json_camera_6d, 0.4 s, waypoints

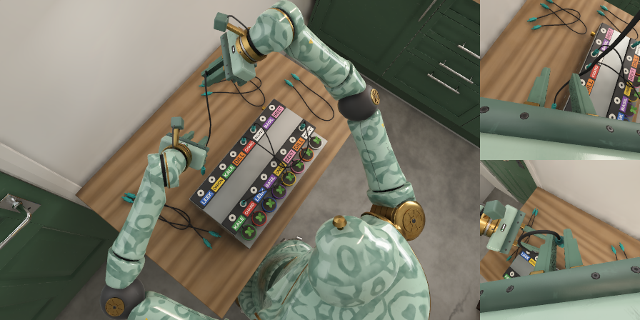R -75 -193 722, -73 31 61, -13 -94 32, 12. L -116 -60 844, 23 -40 89, 93 36 -8, 30. Base. Camera 1030, 5 -32 -95
{"right": {"position": [-0.075, -0.193, 0.722], "rotation": [-0.672, -0.150, -0.726, -0.133, -0.939, 0.318], "gripper": 0.012}, "left": {"position": [-0.116, -0.060, 0.844], "rotation": [0.290, -0.843, -0.453, 0.929, 0.362, -0.079], "gripper": 0.030}, "base": [0.000, 0.000, 0.000]}

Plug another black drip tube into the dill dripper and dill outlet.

{"right": {"position": [-0.075, -0.193, 0.723], "rotation": [-0.671, -0.151, -0.726, -0.134, -0.938, 0.319], "gripper": 0.000}, "left": {"position": [-0.130, -0.024, 0.977], "rotation": [0.404, -0.787, -0.466, 0.846, 0.515, -0.137], "gripper": 0.030}, "base": [0.000, 0.000, 0.000]}
